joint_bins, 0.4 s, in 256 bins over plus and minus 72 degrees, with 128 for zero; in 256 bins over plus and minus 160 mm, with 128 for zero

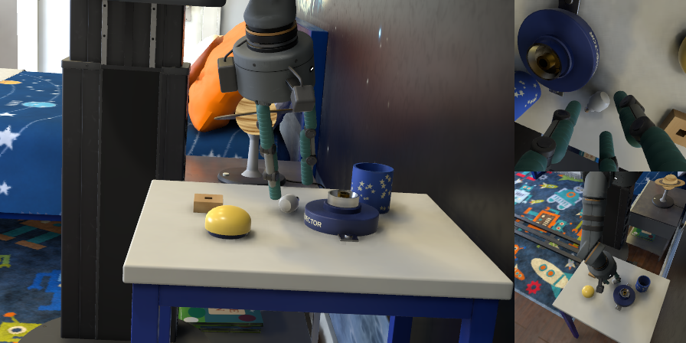R joints -35 15 72 74 4 58 108, 519 288 53, -30 17 -94, 82 -46 -35, 46. Torso joints 809. Camera 1524 187 308, -97 6 -24, 5 100 7

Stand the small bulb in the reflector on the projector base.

127 127 134 126 130 123 129 79 128
